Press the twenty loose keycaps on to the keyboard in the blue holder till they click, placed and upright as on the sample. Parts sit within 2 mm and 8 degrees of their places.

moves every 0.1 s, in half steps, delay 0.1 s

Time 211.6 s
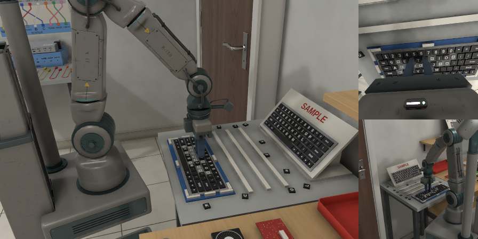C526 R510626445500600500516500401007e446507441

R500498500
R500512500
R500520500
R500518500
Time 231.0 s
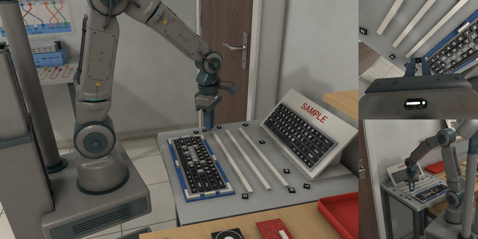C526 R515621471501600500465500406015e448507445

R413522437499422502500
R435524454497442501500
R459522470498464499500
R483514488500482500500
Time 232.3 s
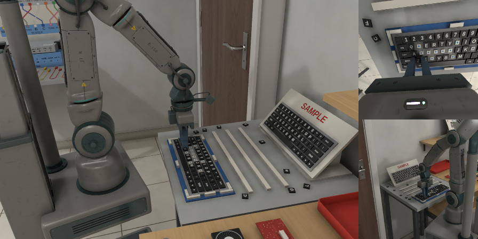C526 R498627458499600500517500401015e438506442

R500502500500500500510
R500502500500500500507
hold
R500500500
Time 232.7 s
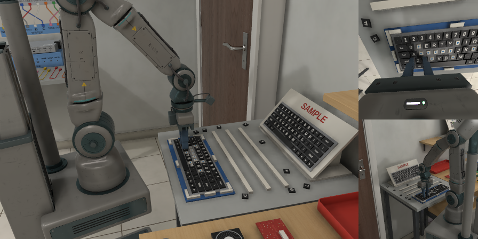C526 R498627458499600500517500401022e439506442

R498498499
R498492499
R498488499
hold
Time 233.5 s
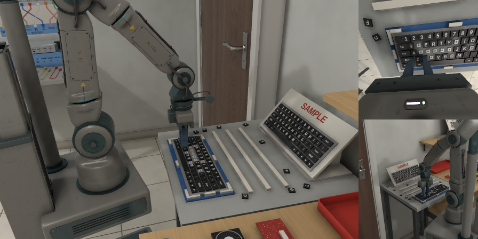C526 R498626458499600500517500401008e437506442

hold
hold
R500506500
R500516500
R500520500
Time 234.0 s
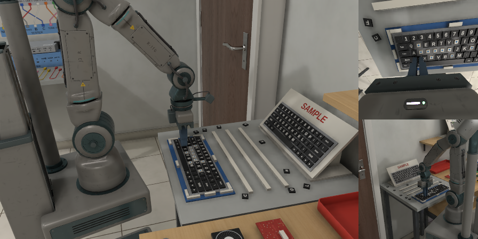C526 R498626458499600500517500401005e438506442

hold
hold
R500496500500500500500
R501484504500498500521
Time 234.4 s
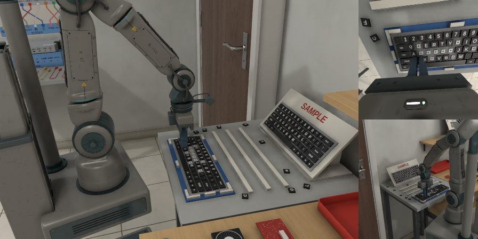C526 R498627458500600500517500401005e438506442

R510476522500494500500
R519476546500488500500
R531484573500482500500
R538490592500478500500
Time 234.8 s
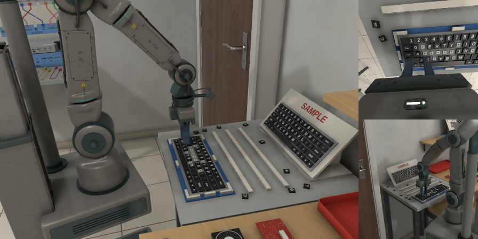C526 R501623464500600500522500403026e440506443

R541500595500478500500
R537508587502478501500
R528516564502484501500
R517518539500490500500
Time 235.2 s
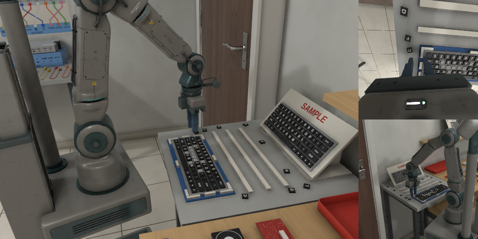C526 R508624483499600500537500407026e452508449

R507512517501496498500
hold
hold
hold
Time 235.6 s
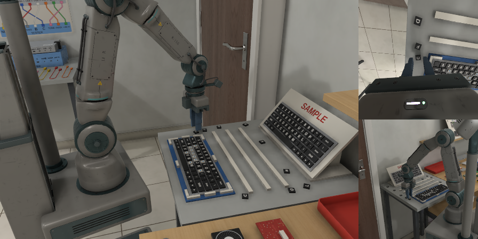C526 R510626486500600500540500408026e455509450

hold
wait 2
R500514500
R499526502
R499526502
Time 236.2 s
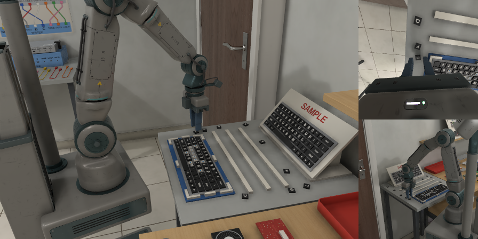C526 R510627486500600500540500408026e456509451

R500514500
hold
R500502500
R498500499500502500486
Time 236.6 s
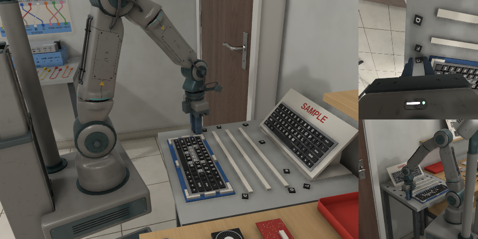C526 R510630486500600500540500408026e458510451

hold
hold
hold
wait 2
R500486500
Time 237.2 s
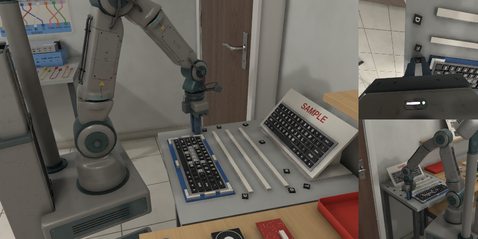C526 R510630486500600500539500408016e457510451

R501472498500502500500
R496466486500518500500
R493470470499540502500
R487476454499564502500
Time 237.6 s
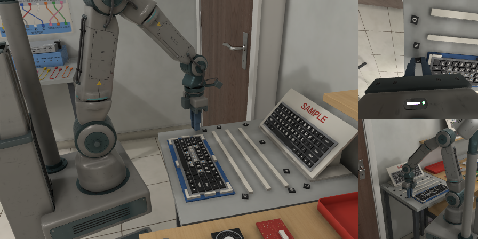C526 R509624483500600500527500404016e452508449

R485482443500580500500
R483490436500588500500
R483494436500590500500
R485498436500590500500
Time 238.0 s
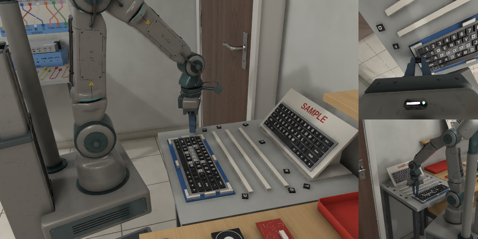C526 R506622471500600500468500405016e444507444

R485500436500590500500
R483504436500590500500
R483508436499590502500
R483512440498586499500
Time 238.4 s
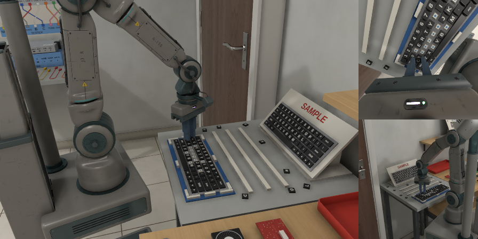C526 R502622458500600501418500443016e438506441

R486518445498576499500
R489518461500556500500
R495516475500536500500
R497510489
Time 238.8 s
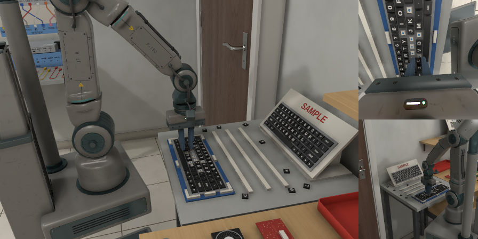C526 R500626450500600500402500481016e437506441

hold
R500500500500500500500
R500500500
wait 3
R500504500
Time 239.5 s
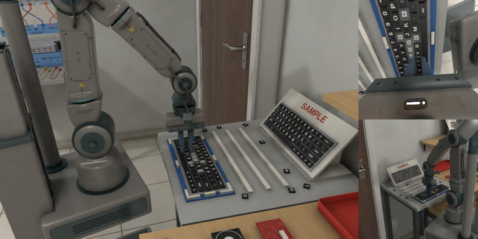C526 R500626449500600500401500483016e437506441

R500508500
hold
R500502500500500500510
R500500500500500500506
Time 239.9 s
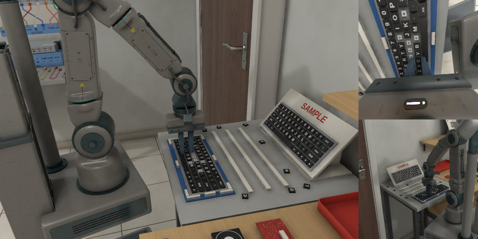C526 R500627449500600500401500483016e438506441

hold
hold
R500498500
R501494498
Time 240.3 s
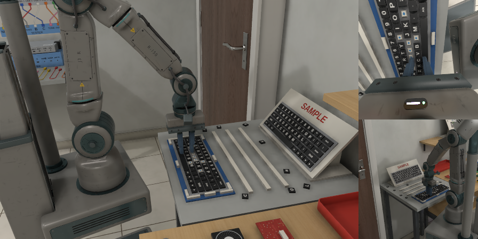C526 R500627449500600500401500483022e438506441

R501488498
hold
hold
R500500500
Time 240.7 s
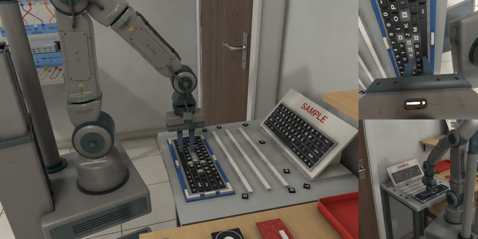C526 R500626449500600500401500483022e437506441

R500500500500500500486
hold
hold
hold
R500506500
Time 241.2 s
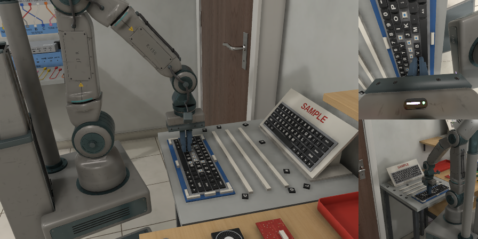C526 R500626449500600500401500483005e437506441

R500516500
R500520500
hold
hold
